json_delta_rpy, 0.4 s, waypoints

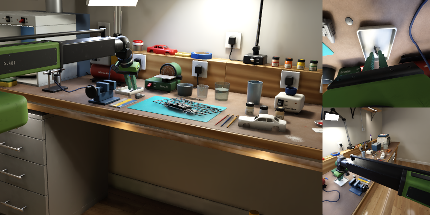R 63 944 25, -6 48 -88, -99 -13 0, 16. Camera 1092 -702 470, -45 85 -27, 88 47 3

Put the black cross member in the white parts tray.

{"arm": {"position": {"x": 0.6, "y": -2.2, "z": 23.9}, "rotation": {"roll": 9.5, "pitch": 0.9, "yaw": 0.1}, "grip": 0.27}}
